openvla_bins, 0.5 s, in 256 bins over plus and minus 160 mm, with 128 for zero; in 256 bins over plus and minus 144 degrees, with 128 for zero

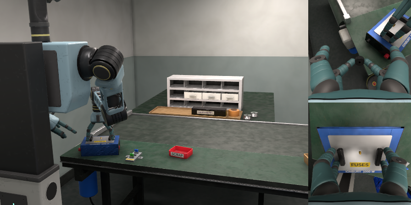R -267 171 1629, 2 98 22, 100 -3 5, 109, tips 19 -63 132, 19 63 132, -19 62 132, -19 -61 133. L -446 148 1632, 50 56 65, 72 13 -68, 112, tips 19 75 127, 19 -75 127, -19 -18 130, -19 18 130. Base. Camera 591, -2 -98 -22

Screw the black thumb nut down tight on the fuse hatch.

129 114 125 128 128 128 255 128 128 128 128 128 127 128 129 127 128 126 127 129 128 128 128 128 128 255 128 128 128 128 128 128 128 128 128 128 128 128 128 128 128
